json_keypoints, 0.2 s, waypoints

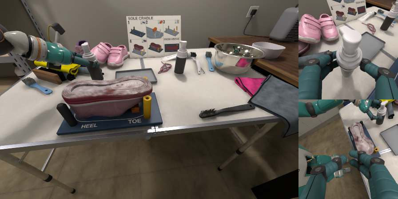R 411 -68 317, -9 62 -78, 93 -23 -29, 4, tips 0 -11 145, 12 10 147, -12 10 147. L 631 166 107, 65 -53 -54, -63 -77 1, 29, tips 0 24 144, 12 -22 146, -12 -23 146. Base. Head -6 41. Camera 189 -9 294, 75 -8 -66, -10 -99 0
{"right": {"points": [421.6, -142.5, 411.1, 400.1, -65.5, 320.9, 422.2, -71.0, 314.0], "thumb": [0.0, -10.9, 145.3], "index": [11.5, 9.8, 146.6], "middle": [-11.5, 9.9, 146.7]}, "left": {"points": [553.6, 230.4, 172.8, 615.6, 147.2, 107.6, 646.6, 185.1, 107.3], "thumb": [0.0, 23.8, 144.5], "index": [11.5, -21.5, 145.7], "middle": [-11.5, -23.1, 145.9]}, "base": [0.0, 0.0, 0.000], "head": [-0.104, 0.721]}

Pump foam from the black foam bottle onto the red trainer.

{"right": {"points": [421.5, -142.4, 410.9, 400.1, -65.4, 320.7, 422.0, -70.9, 313.8], "thumb": [0.0, -10.3, 144.5], "index": [11.5, 9.8, 146.4], "middle": [-11.5, 10.2, 146.8]}, "left": {"points": [553.5, 230.9, 213.7, 620.3, 153.7, 148.5, 641.6, 179.6, 148.3], "thumb": [0.0, 4.2, 137.0], "index": [11.5, -7.6, 141.3], "middle": [-11.5, -7.3, 141.2]}}
